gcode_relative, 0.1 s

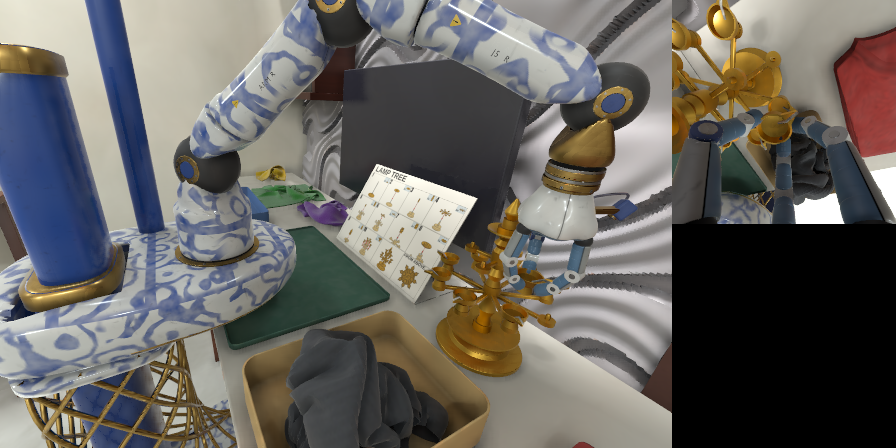R 447 -398 1014, 7 7 -99, -82 -57 -10, 29, tips 0 -36 147, 13 8 148, -14 8 147. Base. Camera -2 -592 1255, 45 80 -39, 88 -48 4

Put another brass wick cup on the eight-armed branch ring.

G91 G1 X15.9 Y-4.0 Z-10.0 A-0.5 B1.2 C-3.5 S14.1
